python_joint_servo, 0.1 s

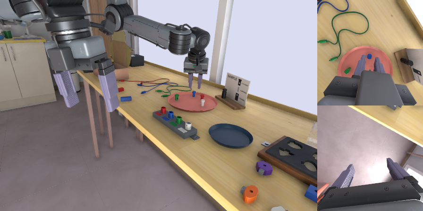R joints 4 -7 -38 94 15 -96 78, 386 39 164, 2 12 -99, 82 56 9, 94. L joints -16 5 24 93 61 -82 47, 189 534 65, -21 25 -94, 76 65 0, 27. Torso joints 622. Base. Camera 752 -43 312, -75 52 -41, 56 83 1
right.servo_j([0.063, -0.116, -0.655, 1.648, 0.260, -1.682, 1.367])
right.gripper.move(0.094)
left.servo_j([-0.278, 0.089, 0.414, 1.622, 1.071, -1.424, 0.824])
left.gripper.move(0.027)
torso.move(0.622)
base.move(0.000, 0.000, 0.000)

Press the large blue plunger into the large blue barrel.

left.servo_j([-0.275, 0.083, 0.421, 1.617, 1.063, -1.416, 0.821])
